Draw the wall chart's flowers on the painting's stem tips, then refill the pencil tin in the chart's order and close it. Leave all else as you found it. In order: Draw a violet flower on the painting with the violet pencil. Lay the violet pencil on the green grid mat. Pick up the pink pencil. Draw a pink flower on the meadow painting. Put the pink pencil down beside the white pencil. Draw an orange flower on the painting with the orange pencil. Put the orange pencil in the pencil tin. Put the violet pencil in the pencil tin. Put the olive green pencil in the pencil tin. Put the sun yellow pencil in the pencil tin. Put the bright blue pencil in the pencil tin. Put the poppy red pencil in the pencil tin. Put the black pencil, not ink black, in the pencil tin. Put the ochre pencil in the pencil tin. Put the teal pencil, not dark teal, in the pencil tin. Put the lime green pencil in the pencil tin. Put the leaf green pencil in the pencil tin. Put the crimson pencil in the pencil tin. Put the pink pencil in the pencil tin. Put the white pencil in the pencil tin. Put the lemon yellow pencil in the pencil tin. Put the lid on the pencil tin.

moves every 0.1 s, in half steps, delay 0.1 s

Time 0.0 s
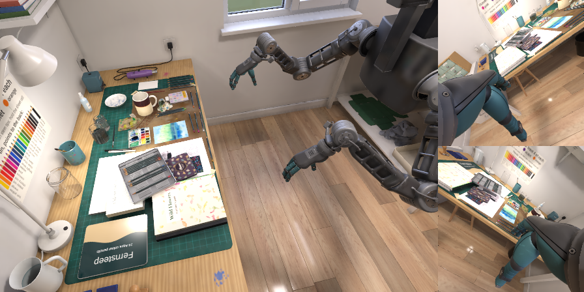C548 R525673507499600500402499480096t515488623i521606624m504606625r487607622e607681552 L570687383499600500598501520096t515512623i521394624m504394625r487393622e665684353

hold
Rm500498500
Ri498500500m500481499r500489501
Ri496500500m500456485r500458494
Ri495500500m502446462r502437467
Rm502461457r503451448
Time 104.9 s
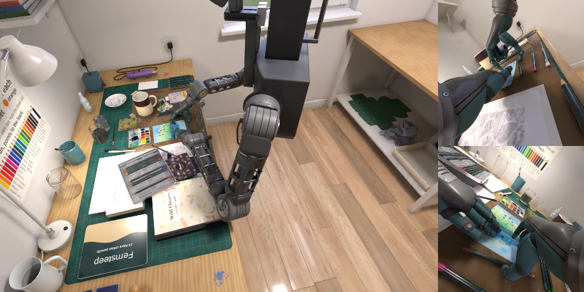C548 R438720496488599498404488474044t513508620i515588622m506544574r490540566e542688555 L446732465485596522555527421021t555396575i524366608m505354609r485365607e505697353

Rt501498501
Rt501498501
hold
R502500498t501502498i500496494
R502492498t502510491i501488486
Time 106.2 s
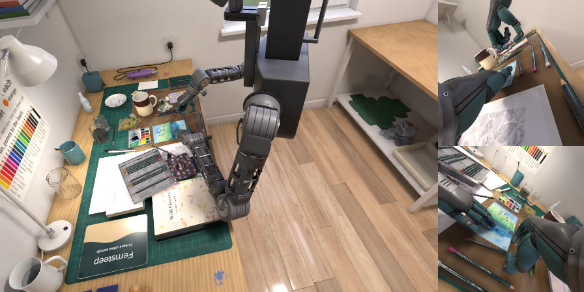C548 R448712505502600500403502477009t517529607i518563608m506544574r490540566e544681563 L446732465485596522555527421021t555396575i524366608m505354609r485365607e505697353

R538516535503506483500t500498499i501495498m500500497r500501498
R528528522502502488500t501501500i500499500m500499500r500500501
R514534512501500492500i500501501m500500501r500500501
R504530501t500503500
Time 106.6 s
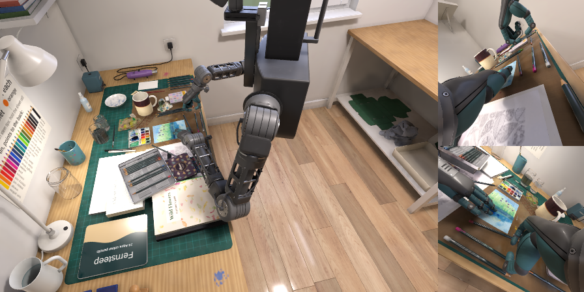C548 R455716511513599502403513480007t518529606i518560607m506543573r490540565e548679565 L446732465485596522555527421021t555396575i524366608m505354609r484365607e505697353

R502522500t500502500
R504512499
hold
hold
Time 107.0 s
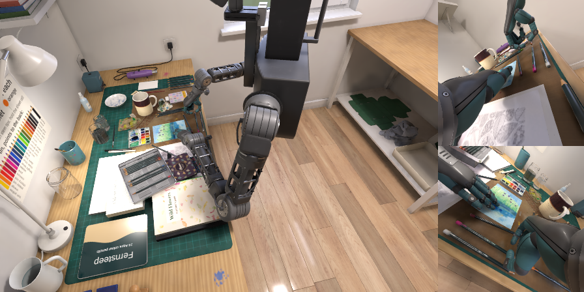C548 R455719512514599502403514480006t518532606i518562608m506544574r490540566e548679565 L446732465485596522555527421021t555396575i524366608m505354609r485365607e505697353

hold
R500502500
R500506502
R503510504
R503512504502500502500
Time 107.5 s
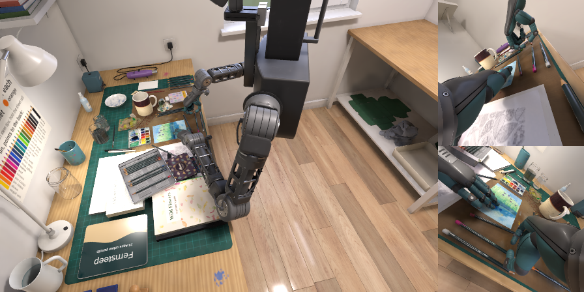C548 R455720512514599502403514480006t518532606i518562608m506544574r490540566e549679565 L446732465485596522555527421021t555396575i524366608m505354609r485365607e505697353

R503512504
R502512502
R502512502
R502510502
